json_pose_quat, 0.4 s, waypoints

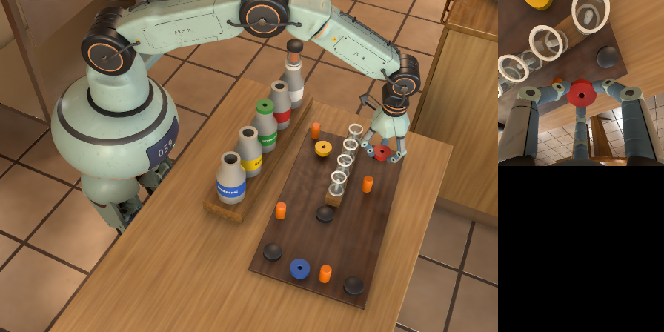R 627 207 99, 1 0 -100, 83 56 1, 38, tips 0 -26 145, 24 14 145, -24 14 145. Base. Camera 725 -801 1145, -28 59 -76, 90 44 1
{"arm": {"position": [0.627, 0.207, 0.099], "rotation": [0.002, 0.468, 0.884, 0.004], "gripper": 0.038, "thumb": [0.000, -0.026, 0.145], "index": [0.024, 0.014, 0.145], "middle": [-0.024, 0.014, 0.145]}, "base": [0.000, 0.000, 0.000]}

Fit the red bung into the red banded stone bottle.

{"arm": {"position": [0.492, 0.222, 0.188], "rotation": [0.000, 0.354, 0.935, 0.004], "gripper": 0.023, "thumb": [0.000, 0.003, 0.130], "index": [-0.011, -0.007, 0.121], "middle": [0.011, -0.007, 0.121]}}
